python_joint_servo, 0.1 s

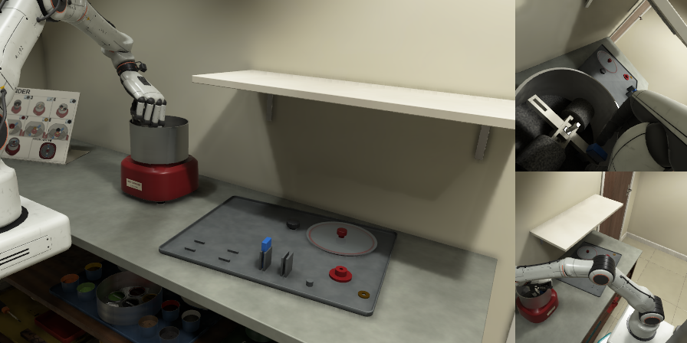R joints -26 42 70 -63 108 78, 648 170 1013, -16 4 -99, 10 -99 -6, 18, tips 21 39 176, 21 95 178, 9 61 97, -15 59 85, -31 56 78. Torso joints 569. Base. Camera -279 -826 1355, 81 49 -32, 54 -84 5
arm.servo_j([-0.453, 0.729, 1.220, -1.104, 1.891, 1.364])
arm.gripper.move(0.018)
arm.move_thumb(0.021, 0.039, 0.176)
arm.move_index(0.021, 0.095, 0.178)
arm.move_middle(0.009, 0.061, 0.097)
arm.move_ring(-0.015, 0.059, 0.085)
arm.move_little(-0.031, 0.056, 0.078)
torso.move(0.569)
base.move(0.000, 0.000, 0.000)

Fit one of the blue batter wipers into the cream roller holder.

arm.servo_j([-0.452, 0.728, 1.223, -1.101, 1.888, 1.367])
arm.gripper.move(0.020)
arm.move_thumb(0.021, 0.038, 0.176)
arm.move_middle(0.009, 0.061, 0.101)
arm.move_ring(-0.015, 0.057, 0.091)
arm.move_little(-0.030, 0.057, 0.080)
